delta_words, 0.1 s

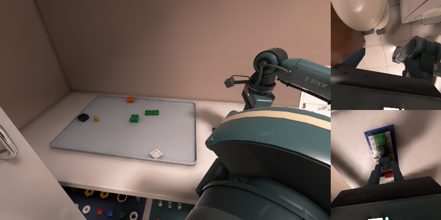R 277 340 403, 0 100 0, 17 0 99, 31. L -262 680 -237, -8 99 -10, 53 13 84, 110. Base. Head -50 36. Camera 1209, 0 58 81, 100 0 0

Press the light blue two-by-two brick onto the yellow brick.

R left 8 up 15 away 7 ccw 3 L right 0 B500500500 E500500
